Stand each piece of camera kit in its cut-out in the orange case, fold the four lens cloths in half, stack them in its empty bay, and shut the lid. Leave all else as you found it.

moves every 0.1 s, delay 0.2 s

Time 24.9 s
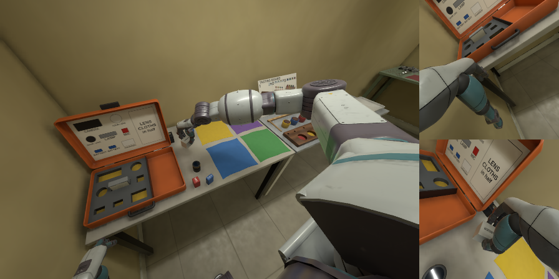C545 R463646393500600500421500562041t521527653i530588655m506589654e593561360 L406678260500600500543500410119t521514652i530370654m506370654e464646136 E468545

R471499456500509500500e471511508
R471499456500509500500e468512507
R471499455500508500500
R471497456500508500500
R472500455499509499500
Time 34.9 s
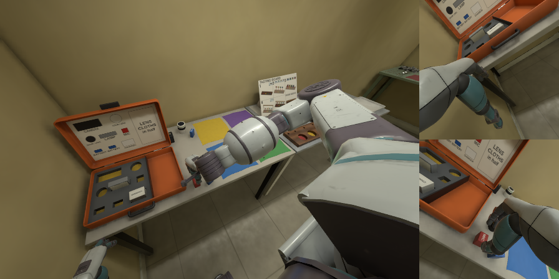C545 R481654342500600500453500588052t521521653i530594655m506595655e595559360 L406678260500600500543500410119t521514652i530370654m506370654e464645136 E468545

Re487481507
Re488483507
R500503500
R500507500
R500511500
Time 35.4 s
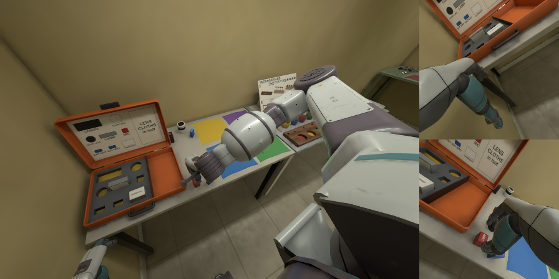C545 R481655342500600500453500588052t521521653i530594655m506595655e589551363 L406678260500600500543500410119t521514652i530370654m506370654e464645136 E468545

R500515500
R500518500
R499519500e491506502
R499517501e483494506
R500513501500500499500e476484509
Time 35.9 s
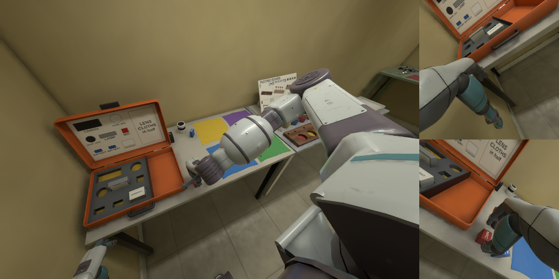C545 R481662342500600500453500588052t521521653i530594655m506595655e587555363 L406678260500600500543500410119t521514652i530370654m506370654e463646136 E468545

R500510501e476483508
R499507500e481487506
R499503499499500500500e489492503
hold
R500500500
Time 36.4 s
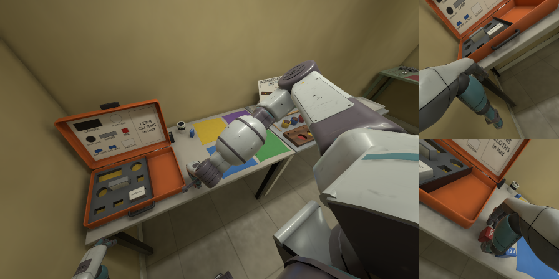C545 R481668342501600500453501588052t521521653i530594655m506595655e577549367 L406679260500600500543500410119t521514652i530370654m506370654e464646136 E468545

hold
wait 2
Rt500503500i499497500m500498500
Rt500507500i499494500m500494500
Rt500510500i500491500m500491500
Rt500511500i500490500m500489500
